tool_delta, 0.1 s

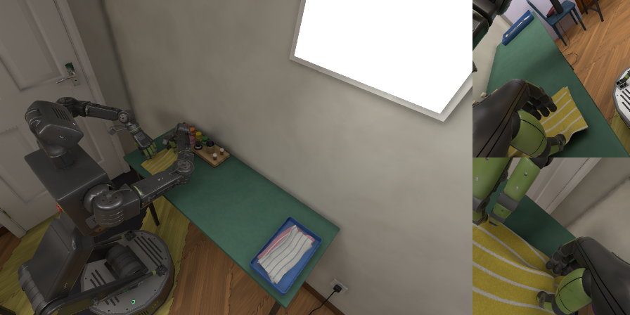R -322 1052 1061, 0 100 0, -77 0 64, 37, tips 15 21 124, 21 72 125, 4 73 125, -12 73 122, -28 75 109. L -436 1007 960, 4 100 -4, -76 6 65, 37, tips 15 -21 124, 21 -72 125, 4 -73 125, -12 -73 122, -28 -75 109. Base. Camera 1076, 3 72 69, 100 -5 0

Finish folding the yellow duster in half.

R499500502t500500500m500500501r500500500l500499500 L500500500500500500501t500500500i500500500m500499501r500500500l500500500 B500500500
